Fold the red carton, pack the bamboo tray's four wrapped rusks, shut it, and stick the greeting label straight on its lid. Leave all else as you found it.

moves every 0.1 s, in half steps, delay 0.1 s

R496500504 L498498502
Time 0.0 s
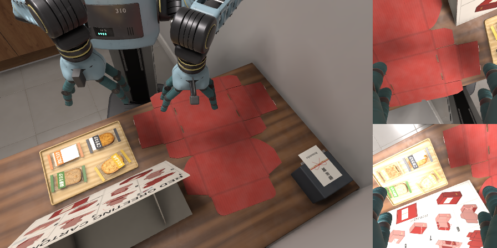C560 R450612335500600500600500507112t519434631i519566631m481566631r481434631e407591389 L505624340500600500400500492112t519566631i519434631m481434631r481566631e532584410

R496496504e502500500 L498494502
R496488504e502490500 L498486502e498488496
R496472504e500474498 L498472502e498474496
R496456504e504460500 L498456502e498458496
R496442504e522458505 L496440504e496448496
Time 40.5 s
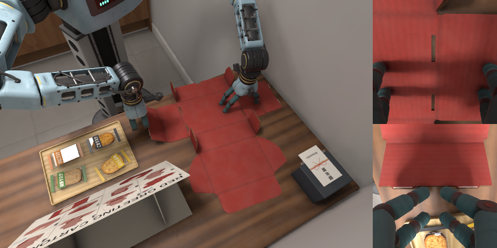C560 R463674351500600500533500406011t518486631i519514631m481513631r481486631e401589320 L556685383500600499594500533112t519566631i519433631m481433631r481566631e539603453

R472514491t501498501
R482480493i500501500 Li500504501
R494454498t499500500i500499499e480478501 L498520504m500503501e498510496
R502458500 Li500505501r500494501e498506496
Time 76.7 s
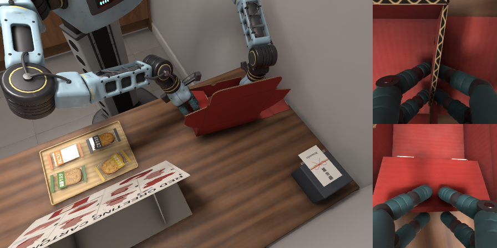C560 R509669365546589500531484406006t522490628i519512629m481515632r481486631e422598324 L562682383501600496595500531000t518505629i519490632m481490631r481504629e538602452

R504504494508500496500t496492506i500505504 L504504496
Rt495489507r500501500 L504504494502500500500
Rt495486507i500506504 L502504494
Rt495489504i500501501 L498502496500500500500
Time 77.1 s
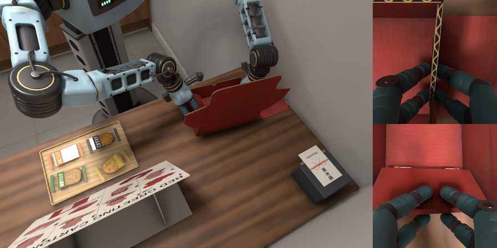C560 R509670364546589499530483406012t519488632i519515632m481515631r481486631e425597325 L562683382501600497595500531000t518505629i519490632m481490631r481504629e539602452

Ri500498499m500501500
R498496508498498502500t497494501
Rt498495500
Rt498496499
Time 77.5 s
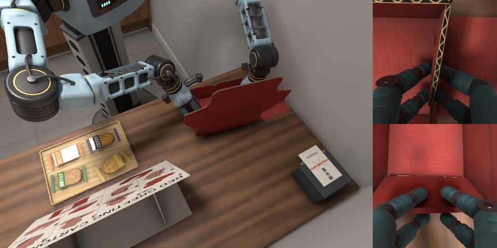C560 R509669364546589500530484406016t516483633i519515632m481514631r481486631e423597324 L562683382501600496595500531000t518505629i519490632m481490631r481504629e539602453

R500500502t499497499m500501501
R500500502500500502500t499499499 L500504502
R502500500498502512500t500500499 L502504502
R504500498495506524500t500501500 L502506500502502500500
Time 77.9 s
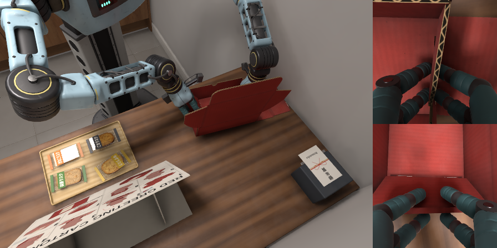C560 R509670364544590500530485406017t516482632i519515631m481515631r481486631e425597324 L563683382501600496595500531000t518505629i519490632m481490631r481504629e539602453

R504502498489506532500t500501500m500500501 L504506500
R504506500487506535500t500502500 L504506500
R502510498487504529500t501502500 L504506500502502500500
R500514498489504522500t501502500
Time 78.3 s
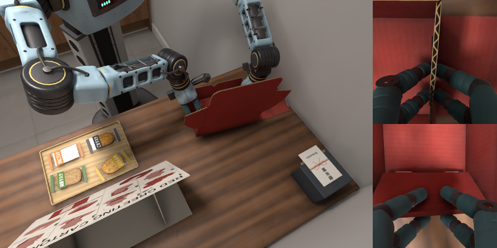C560 R510670364528596493529485406014t517484631i519515631m481515632r481486631e433595328 L563683382501600497595500530000t518505629i519490632m481490631r481504629e538602452

R498516496491504516500t501502500m500499500
R498516494490502512500t501501500
R498516494488502508500m500500499r500499500
R498518494488502508500m500500499
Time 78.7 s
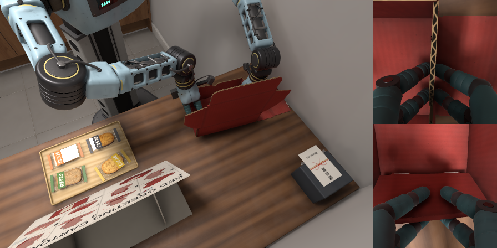C560 R510672363520597488529482406012t519486631i519515631m481514632r481486631e438595331 L563683382501600497596500529000t518505629i519490632m481490631r481504629e538602451

R498518494486502507500
R498516494486502507500
R498514494484502505500 L498506500
R498514494482502505500
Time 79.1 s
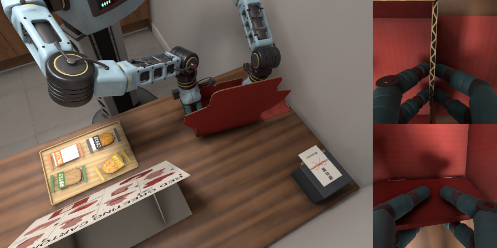C560 R510675363516597480528476407012t519486631i519515631m481514631r481486631e441596333 L563683382501600497596500529000t518505629i519490632m481490631r481504629e538602451

R498516492480502505500
R496514492480502503500
R496514492480502503500t499499500e521498517
R496514490480504501500e523498519
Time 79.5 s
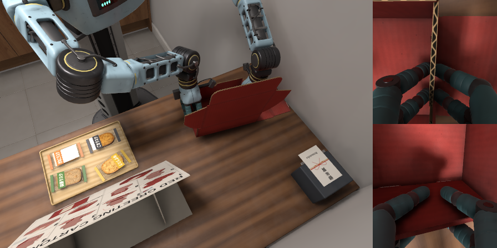C560 R509677361514594470528467410012t519486631i519515631m481514631r481486631e445596336 L563683382501600497596500529000t518505629i519490632m481490631r481504629e538602451

R498512490474504503500
R498510488470506503500
R498506492474504503500
hold
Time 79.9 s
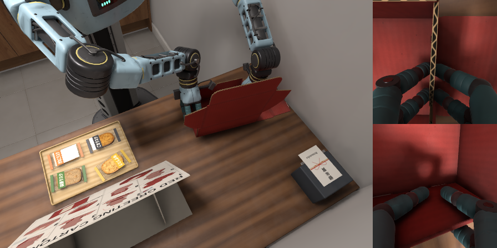C560 R509679359511589456526454415013t518485631i519514631m481514631r481486631e450596340 L563683382500600497596500529000t518505629i519490632m481490631r481504629e538602451

R498502498492502500500
hold
hold
hold
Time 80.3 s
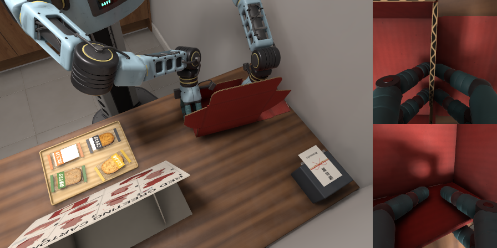C560 R509679359511587453525451416013t518486631i519514631m481514631r481486631e451597341 L563683382500600497596500529000t518505629i519490632m481490631r481504629e538602451

R498502494488502502500
R500502490476506505500t500501500
R500500490466512509500
R498498494462516513500
R498498498470516513500
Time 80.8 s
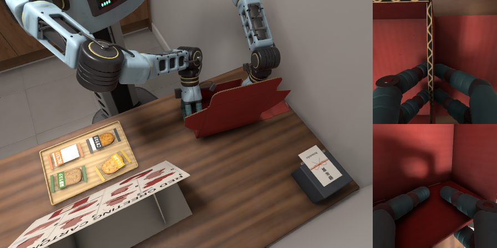C560 R509679358507582444524444421012t519486631i519514631m481514631r481486631e454598345 L563683382501600497596500529000t518505629i519490632m481490631r481504629e538602451

R498500500480512511500r500501500
R500500500488508506500
hold
Rt499501500
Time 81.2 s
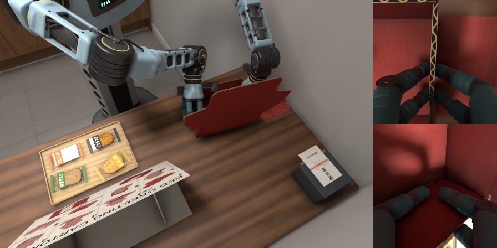C560 R509678358500575434524436427010t519486631i519512631m481514631r481486631e458600351 L563683381501600497596500529000t518505629i519490632m481490631r481504629e538602451

Ri500503500
hold
Ri500504501r500499500
R500504496
R498506494494508504500i500504501
R498510494
R498514494492508502500i500505502
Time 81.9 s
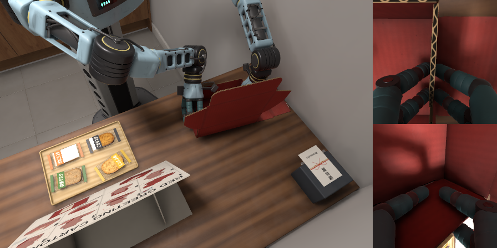C560 R509678358500574433524435428011t519485631i519513630m481514631r481486631e458600352 L563683381501600497596500529000t518505629i519490632m481490631r481504629e538602451

R498518494494506500500
R498522494494506498500r500499501
R498524492494504498500t498501500
R498524492494504498500
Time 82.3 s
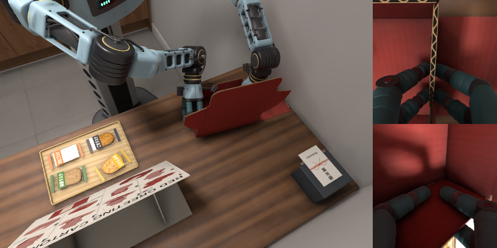C560 R509679358501574433524435428011t519487631i519515631m481514631r481486631e458600351 L563683381501600497596500529000t518505629i519490632m481490631r481504629e538603451

R498526492494504498500t499499500
R498526492494502498500
R500526492492500496500t500498501i500501500r500501499e507510514
R500526492492498494500t500497501
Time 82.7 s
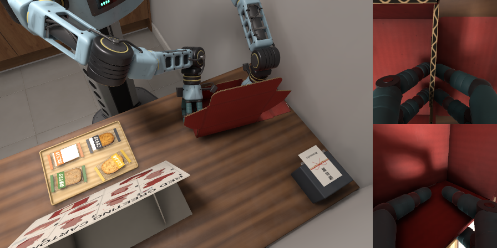C560 R509680358502576435523436426012t518488630i519517632m481514631r481485632e457600350 L563683382501600497596500529000t518505629i519490632m481490631r481504629e538603450

R500524492490496492500i500499500
R500524490490496492500
Ri500498499
Rt501500500i500498499
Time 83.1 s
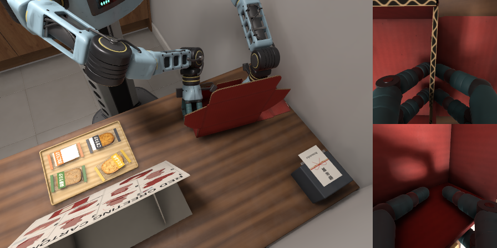C560 R510680358506577437523437425015t518486631i519516632m481514631r481486631e457599349 L563683382501600497596500529000t518505629i519490632m481490631r481504629e537603450

hold
Ri500499500
hold
hold
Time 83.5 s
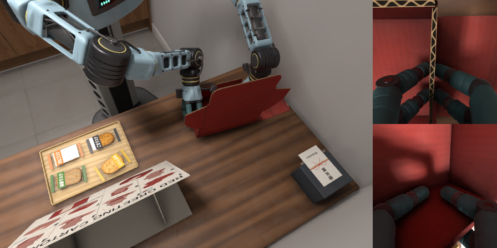C560 R510680358507578437523438425013t519485631i519515631m481514631r481486631e456599349 L563683382501600497596500529000t518505629i519490632m481490631r481504629e538603451

R496516492
R496510492486500499500r500499501
R498506492 L500502500
R498504492 L500500500
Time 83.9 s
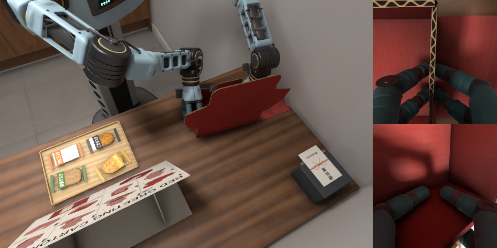C560 R510680358506577437523437426013t519485631i519514631m481514631r481486631e456599349 L563683382501600497596500529000t518505629i519490632m481490631r481504629e538603451

R494504492 L494500500
R486504491 L488500498500498500500
R475506485492498498500 L474500497
R461506481r500501499 L460500496500496500500
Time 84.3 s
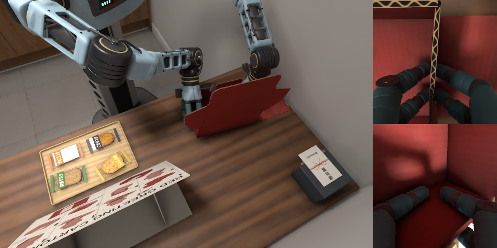C560 R509680357507575435523435427012t519485631i519514631m481514631r481485632e456599348 L562683382500600497595500530000t518505629i519490632m481490631r481505629e538602451

R445508478494494500500t499501500 L444500494500494500500
R435508474494494500500 L432500491500492500500
R425508471494492500500i500501500e469484461 L422500489500492500500
R419508467494492498500 L413500487500492500500
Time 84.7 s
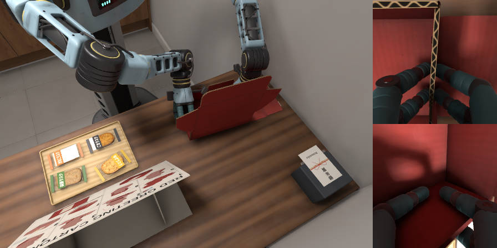C560 R500680354509575435525435428012t518486631i519513631m481514631r481486631e451597342 L552683380501600497594500534000t518505629i519490632m481490631r481505629e539602453

R411508463494490498500t500501499 L405500488502490500500e496494488
R407508463494490498500e440502448 L401500488502490500500e493494484
R407508463494490500500e430514447 L401500486500490500500e491498478
R409508463494492500500e422526449 L403500486500490500500e489500476
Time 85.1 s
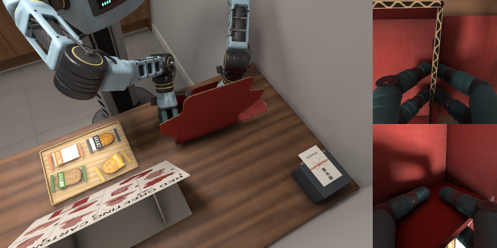C560 R488680349513575435529435430011t519486631i519513631m481514631r481486631e445594336 L539683378501600498592500538000t518505629i519490632m481490631r481505629e538601452

R415508465494492500500e426520457 L409500487500490500500
R423508469494492498500e429518463 L418500489500492500500
R433508475494492498500i500502500e433522471 L428500493500492502500
R441508478e435528476 L440500494
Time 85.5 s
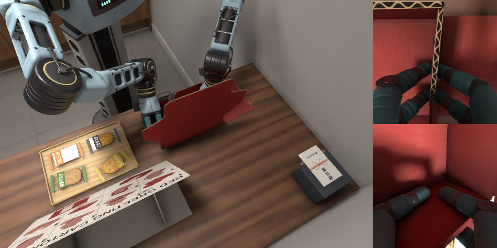C560 R475680344516575436533435432011t519486631i519514631m481514631r481486631e429596326 L523683376502600497590500544000t518505629i519490632m481490631r481505629e537601448

R455508484494496498500e447528484 L456500496500496502500
R467506487r500499500e462522489 L470500497
Rt500500501 L482500499502498500500
Rr500499501
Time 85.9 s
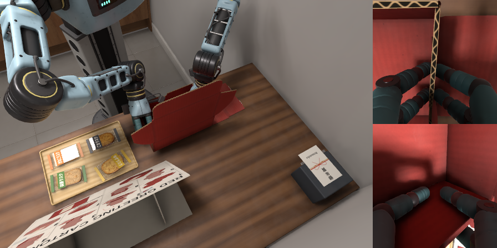C560 R469680342517575437535435432012t519486631i519514631m481514631r481486631e422599324 L518683375501600497589500545000t518505629i519490632m481490631r481505629e536601446

L496500500
Ri500502501 L498500500500500500500
hold
Rr500501500
R500508496 L502500504
R508508500494498498500r500501499 L508500508500498500500 B498498497
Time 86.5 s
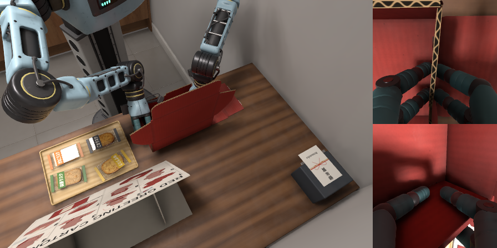C560 R469680342517575436535435432012t519486631i519514631m481514631r481486632e421599323 L517683375501600497589500546000t518505629i519490632m481490631r481505629e535601446

R522508503494496498500 L519500513500496500500 B496496492
R534508507494494498500 L529500521500494500500 B494494488
R544508510494494498500 L539500527502494498500 B493492485
R555508514494492498500t499499499 L549500532502492498500 B491490482
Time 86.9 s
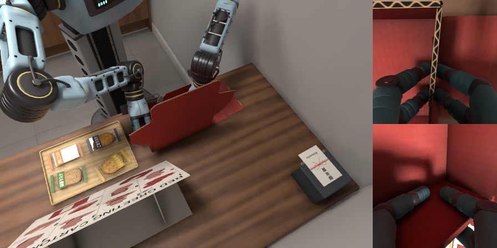C560 R468680342517575436535435432012t519486631i519514631m481514631r481486631e419600324 L517683375501600497589501545000t518505629i519490632m481490631r481505629e535601445

R563506518496492496500i500502501 L555500536502490500500 B490489480
R569506517496490496500e557510526 L558500540500490500500 B490489480
R571506519494490496500e559510528 L560500542500490500500e522492543 B490489480
R571506519494490498500e559508528 L560500540500490500500e520490541 B491490480
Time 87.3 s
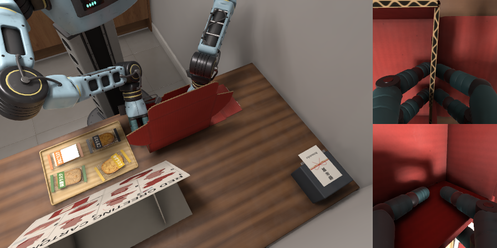C560 R467680341517575436534435432012t518486630i519514631m481514631r481486631e412601327 L516683374501600497589501545000t518505629i519490632m481490631r481505629e532600445

R567506517494490498500 L557500538500490500500 B491491482
R559508516496492498500 L549500532502492498500 B492492485
R548508512496494496500t500500501 L541500528502494498500 B494493488
R536508509496496496500 L531500521 B496495491
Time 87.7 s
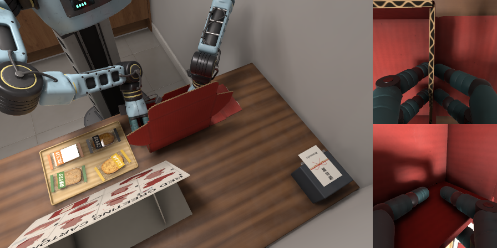C560 R467680341517575436534435432012t518486631i519514631m481514631r481486631e409602331 L516683375501600498589500545000t518505629i519490632m481490631r481505629e530599445

R524506505r500499501 L521502513500496500500 B498497495
R514506501494498498500
hold
hold
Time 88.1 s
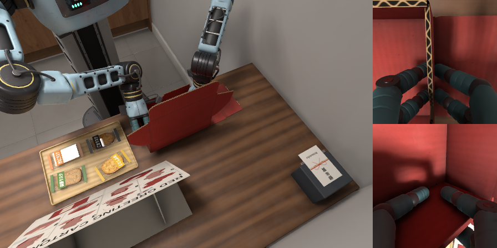C560 R468680341518575437535435433014t518486631i519515632m481514631r481485632e408602331 L517683375501600498589500546000t518505629i519490632m481490631r481505629e529599446

Ri500499500
hold
Ri500499499r500501499
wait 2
R500504500498500500500 L500500500t500497499i500506498m500505498r500495498
R500508498 Lt499500500i500501500m500499500r500499500
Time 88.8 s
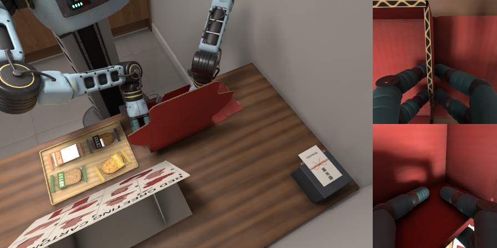C560 R468680341519575437535435433013t518486631i519514631m481514631r481486631e408602331 L517683375501600497589500546000t518505629i519490633m481490631r481505629e530599446

R502512496496500500500 Lt500502500i500498500m500498500r500502500
R502516496494500498500 L498498500t500504500i500496500m500496500r500504500
L494484494502498502500t501504500i500496500r500505500
R500516496 L487462486506498502500i500496499r500503500
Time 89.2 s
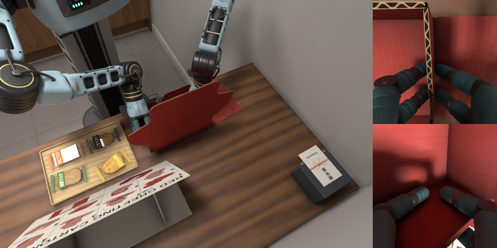C560 R468680341519576437536435433013t518486631i519514631m481514631r481486631e408602331 L517682375501600498589500546006t517509629i519487633m481486632r481508629e529599446

L487430484t501503501r500503501
L494404490504498502500
L512394506
L537396519r500501500e517450535
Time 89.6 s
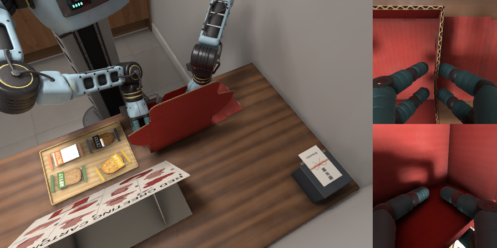C560 R468680341519576438536436432013t518486631i519514631m481514631r481486631e408602331 L516669374500600500588500547011t518511630i519484632m481485632r481511630e530593446

L569420537500498500500t500501500i500501499r500502500
L596446550500492500500t500502500m500501499
L606480556500466500500t500502501r500502501
Rr500500501 L602506554502438500500i500501500
